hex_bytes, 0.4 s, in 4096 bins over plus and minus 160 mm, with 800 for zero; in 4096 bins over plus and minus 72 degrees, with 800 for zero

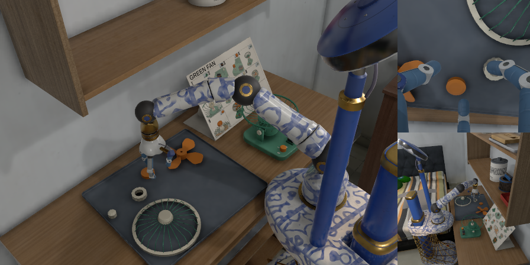R -200 1078 1072, 2 100 0, -94 2 -34, 71, tips 0 -43 147, 38 22 146, -38 22 146. Base. Camera 1190, -3 65 76, 100 4 0

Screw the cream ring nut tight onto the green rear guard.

899B73A397FF8057667F0800800800800800800800800800800800800
